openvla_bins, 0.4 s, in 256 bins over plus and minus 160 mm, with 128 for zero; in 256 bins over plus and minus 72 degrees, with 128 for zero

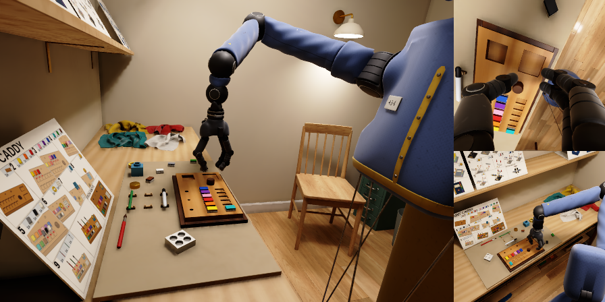R -54 52 981, -8 95 30, 86 -9 50, 43, tips 0 -34 177, 15 32 178, -15 32 178. Base. Camera 1237, 8 -95 -30

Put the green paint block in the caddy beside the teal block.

93 102 204 126 131 129 72 128 128 128 128 128 128 128 128 128 128 128 128
